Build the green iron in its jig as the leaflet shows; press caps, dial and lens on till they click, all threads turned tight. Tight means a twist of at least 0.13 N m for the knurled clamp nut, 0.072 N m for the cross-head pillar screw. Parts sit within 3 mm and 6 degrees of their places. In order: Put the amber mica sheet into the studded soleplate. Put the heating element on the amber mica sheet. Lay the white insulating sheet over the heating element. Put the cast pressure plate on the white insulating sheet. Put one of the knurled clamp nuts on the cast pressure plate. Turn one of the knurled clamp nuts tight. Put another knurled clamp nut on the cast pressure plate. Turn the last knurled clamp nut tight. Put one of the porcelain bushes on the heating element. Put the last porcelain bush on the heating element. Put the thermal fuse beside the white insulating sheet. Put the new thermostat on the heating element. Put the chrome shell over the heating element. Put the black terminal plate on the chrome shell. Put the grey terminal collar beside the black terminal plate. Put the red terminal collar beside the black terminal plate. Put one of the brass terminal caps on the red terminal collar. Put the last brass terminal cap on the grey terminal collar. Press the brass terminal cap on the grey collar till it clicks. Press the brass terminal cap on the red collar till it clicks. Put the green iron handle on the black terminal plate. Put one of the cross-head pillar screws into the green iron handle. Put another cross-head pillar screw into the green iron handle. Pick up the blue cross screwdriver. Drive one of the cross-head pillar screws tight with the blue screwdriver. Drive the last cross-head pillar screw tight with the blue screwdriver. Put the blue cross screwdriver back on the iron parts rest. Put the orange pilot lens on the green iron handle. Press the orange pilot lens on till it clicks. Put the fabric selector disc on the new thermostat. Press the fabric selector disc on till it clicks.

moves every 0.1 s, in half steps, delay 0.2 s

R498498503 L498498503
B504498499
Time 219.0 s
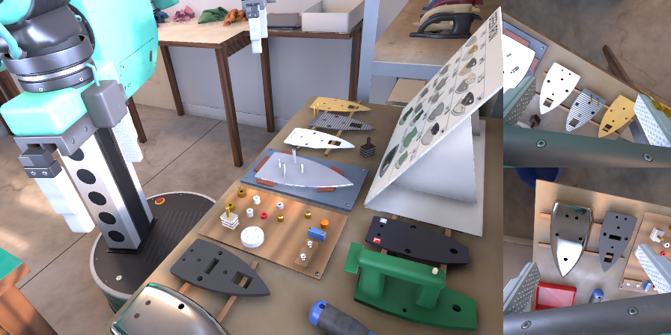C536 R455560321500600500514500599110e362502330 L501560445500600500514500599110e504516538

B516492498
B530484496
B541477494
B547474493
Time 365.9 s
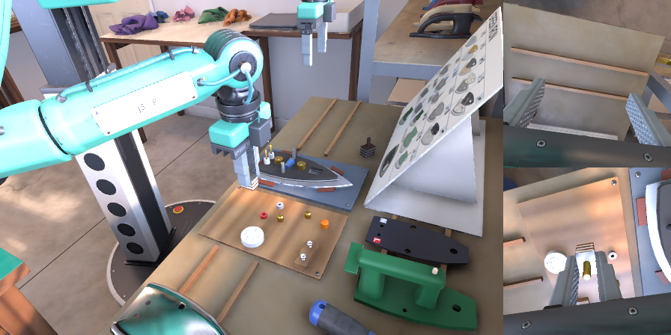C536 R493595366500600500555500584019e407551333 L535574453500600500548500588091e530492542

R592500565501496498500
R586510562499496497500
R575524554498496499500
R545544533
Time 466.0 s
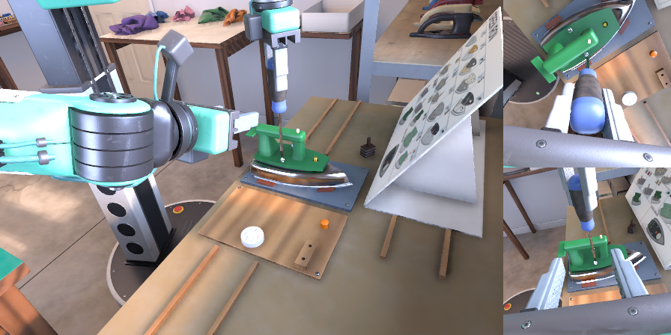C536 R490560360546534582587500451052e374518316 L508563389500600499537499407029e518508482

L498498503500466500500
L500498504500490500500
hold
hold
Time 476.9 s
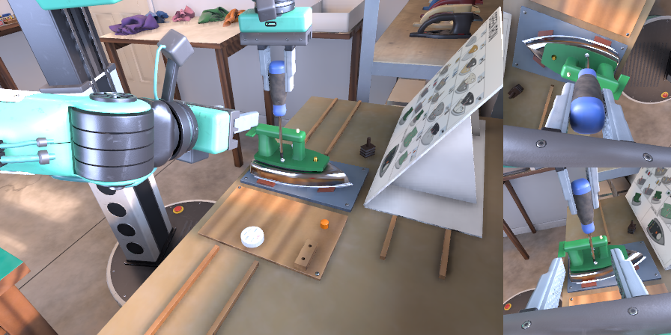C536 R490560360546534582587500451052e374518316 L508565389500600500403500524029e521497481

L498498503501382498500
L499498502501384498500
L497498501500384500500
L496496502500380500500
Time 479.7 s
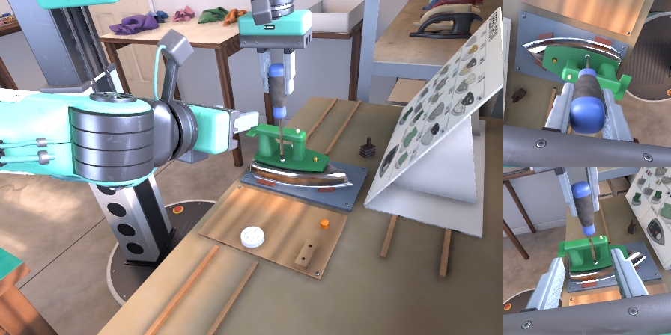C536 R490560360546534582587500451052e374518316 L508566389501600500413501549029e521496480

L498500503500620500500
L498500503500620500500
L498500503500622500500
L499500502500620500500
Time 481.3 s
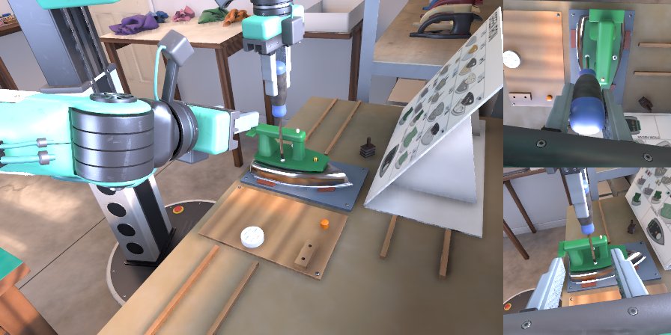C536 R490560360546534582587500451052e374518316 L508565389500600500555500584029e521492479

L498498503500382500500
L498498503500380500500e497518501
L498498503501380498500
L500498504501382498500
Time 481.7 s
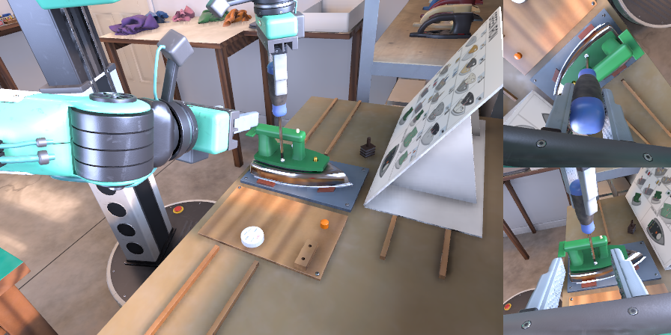C536 R490560360546534582587500451052e374518316 L508565389500600501475499597029e521493480

L498496503501384498500
L498498503500382500500
L498498503500382500500
L498498503500380500500
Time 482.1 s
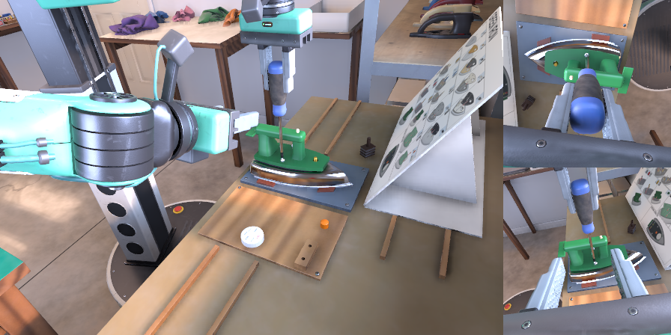C536 R490560360546534582587500451052e374518316 L508565389500600501410500544029e521496480

L496496502501382498500
L497498501501384498500
L497498501501380498500e494522498
L498498503500380500500
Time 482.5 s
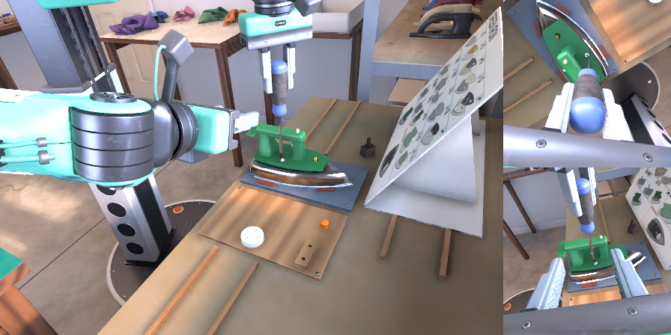C536 R490560360546534582587500451052e374518316 L508565389499600500408499461029e521498481

L498498503500382500500
L499496502500382500500
L499498502503380499500
L499498502503382499500
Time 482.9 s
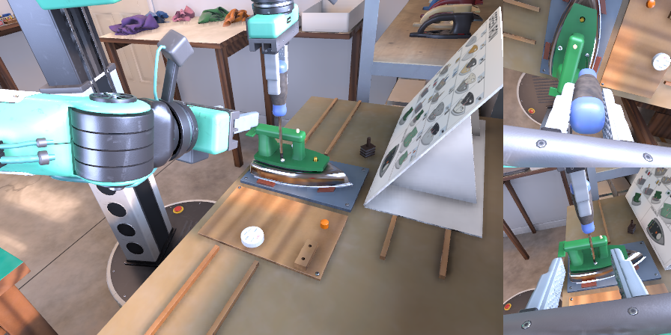C536 R490560360546534582587500451052e374518316 L508565389499600499470499405029e520503482

L497498501500382500500
L497498501500390500500
L498502503500430500500
L498506503500480500500
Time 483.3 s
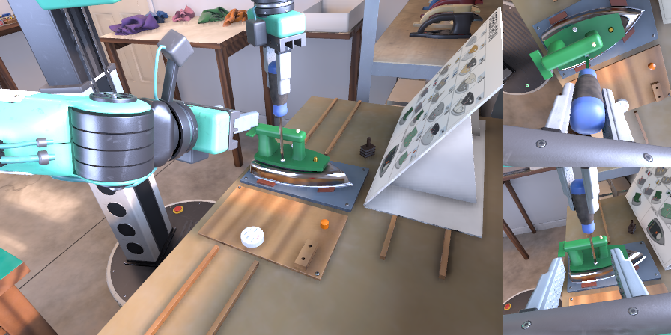C536 R490560360546534582587500451052e374518316 L508565389500600500553500415029e519506482

L498506503500544500500
L497502501498594499500
L497500501498616499500
L498500503497620501500
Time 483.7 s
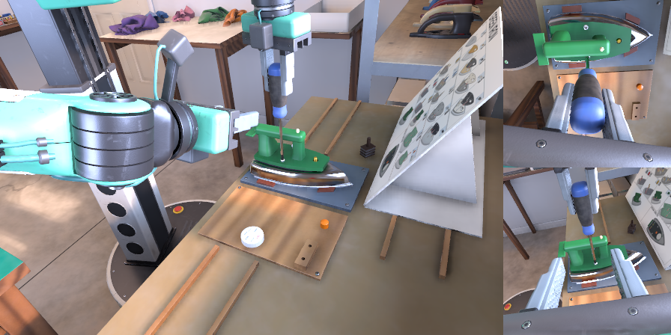C536 R490560360546534582587500451052e374518316 L508566389500600500567500426029e519508482

L498500503497620501500
L498500503499620502500
L496500502499618502500
L498500503499620502500
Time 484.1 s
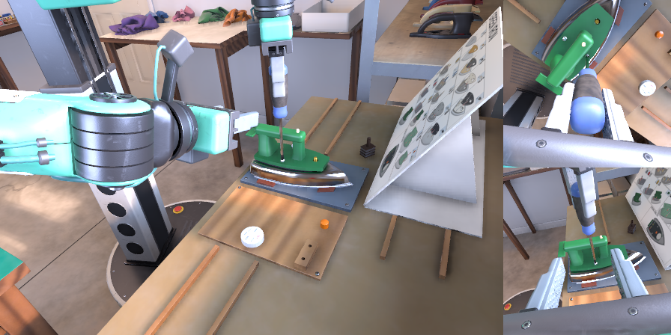C536 R490560360546534582587500451052e374518316 L508566389500600500488500401029e520503482

L496500502499620502500
L498500503499620502500
L498500503499620502500
L498500503499620502500
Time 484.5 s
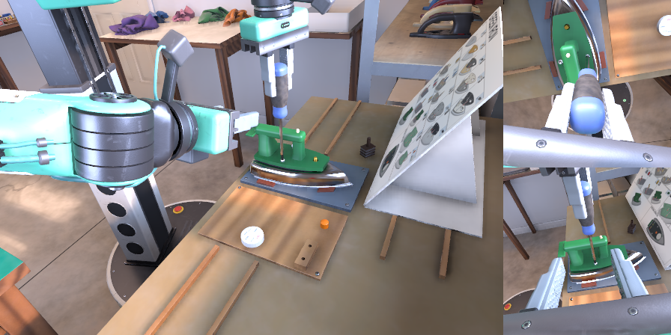C536 R490560360546534582587500451052e374518316 L508566389500600500416500445029e521499481

L498500503500620500500
L498500503500620500500
L498500503502620501500
L498500503502620501500
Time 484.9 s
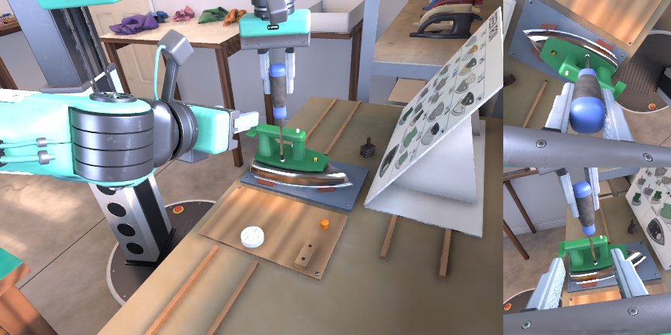C536 R490560360546534582587500451052e374518316 L508566389500600500404500528029e521496480

L498500503502622501500
L498500503500620500500
L498500503500620500500
L498500503500620500500
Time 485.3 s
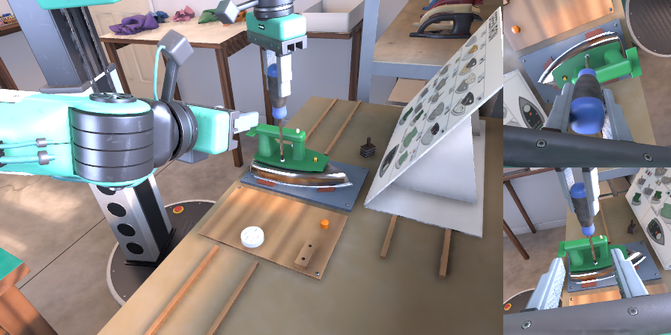C536 R490560360546534582587500451052e374518316 L508566389500600500460500592029e521493480

L499500502502620501500
L499500502502612501500
L499500502500572500500
L498500503500528500500
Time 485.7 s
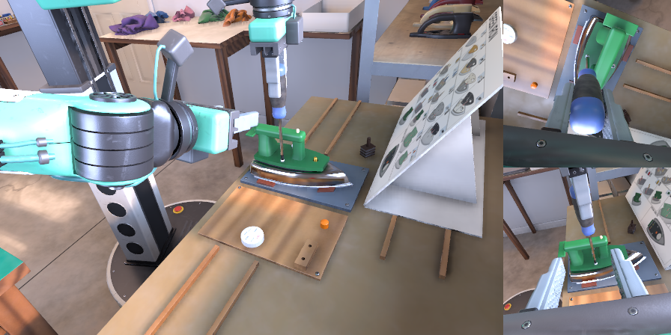C536 R490560360546534582587500451052e374518316 L508566389500600500544500590029e521491479

hold
L498500503500500500500
L498500503500498500500
L498496503500492500500
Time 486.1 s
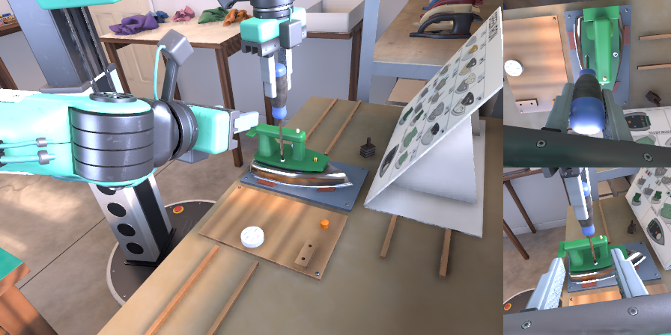C536 R490560360546534582587500451052e374518316 L508566389500600500571500571029e521491479

L501490503500478500500
L501490503500440500500e498508499
L500494504500402500500e498512499
L498498503500386500500
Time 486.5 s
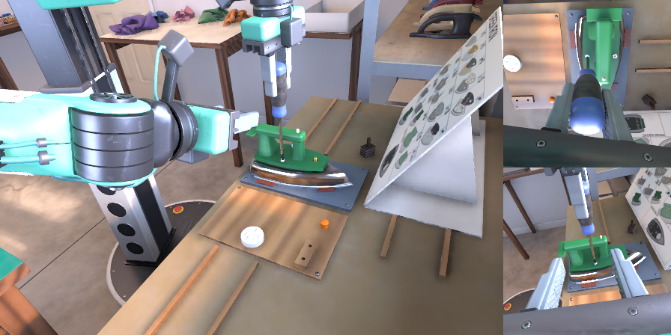C536 R490560360546534582587500451052e374518316 L508565389500600500562500579029e521491479

L499496502501382498500
L499496502501382498500
L498498503500380500500
L500498504500380500500
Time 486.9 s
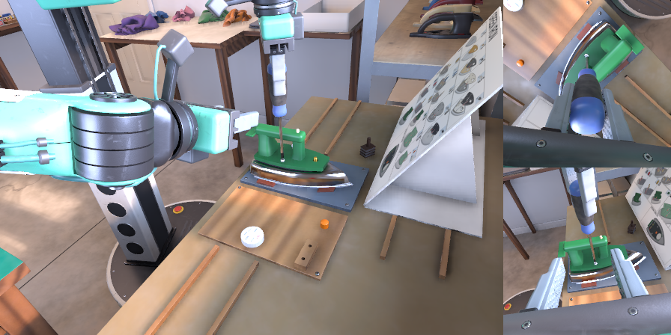C536 R490560360546534582587500451052e374518316 L508565389500600501485499599029e521492479

L500498504500382500500
L498496503501382498500e496520502
L496496502501382498500
L496498502501382498500
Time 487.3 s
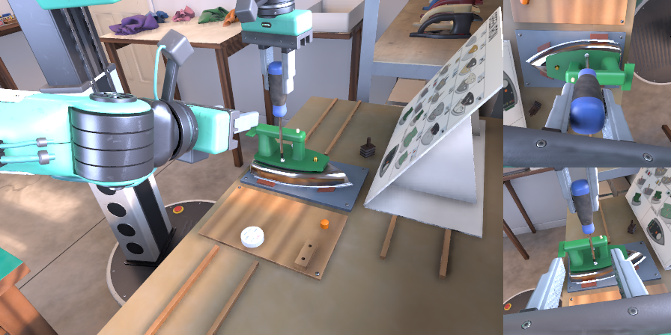C536 R490560360546534582587500451052e374518316 L508565389500600500415500553029e521494480

L498498503500380500500
L498498503500382500500
L498498503500382500500
L497498501501382498500
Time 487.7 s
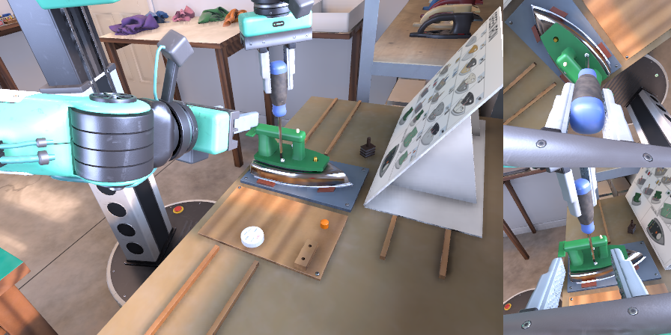C536 R490560360546534582587500451052e374518316 L508565389499600500405499470029e521498481

L497496501501382498500
L497496501501380498500
L498498503500382500500
L498498503500382500500
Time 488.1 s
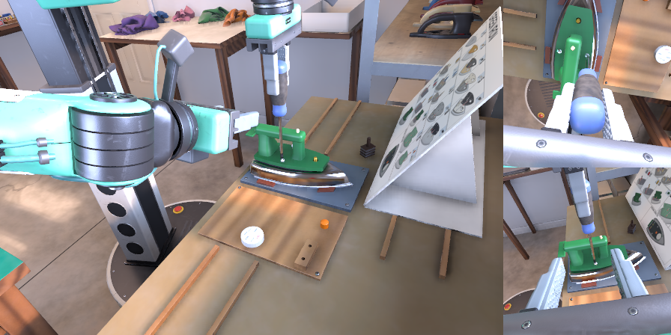C536 R490560360546534582587500451052e374518316 L508565389500600500460500408029e520501481

L499498502500380500500
L499498502500382500500
L497498501500390500500
L498502503502430501500
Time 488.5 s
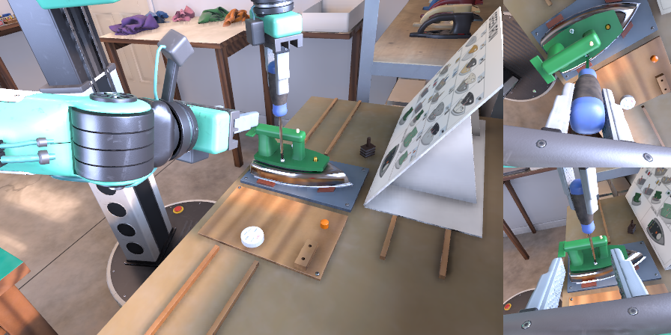C536 R490560360546534582587500451052e374518316 L508565389500600499544499410029e520504482

L498508503500480500500
L499506502500542500500
L497502501498592499500
L496500502497616501500
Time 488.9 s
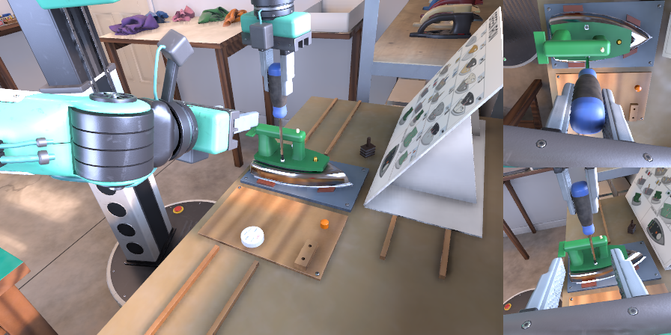C536 R490560360546534582587500451052e374518316 L508566389500600500573500432029e519507482

L498500503497620501500
L498500503499622502500
L496500502499622502500
L496500502499620502500
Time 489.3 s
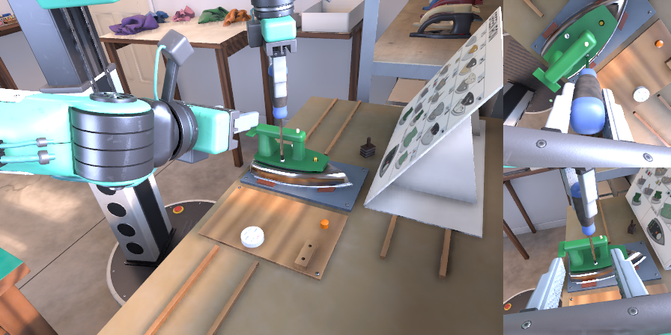C536 R490560360546534582587500451052e374518316 L508566389500600500499500400029e520503482

L498500503499620502500
L498500503499620502500
L498500503499620502500
L498500503499620502500
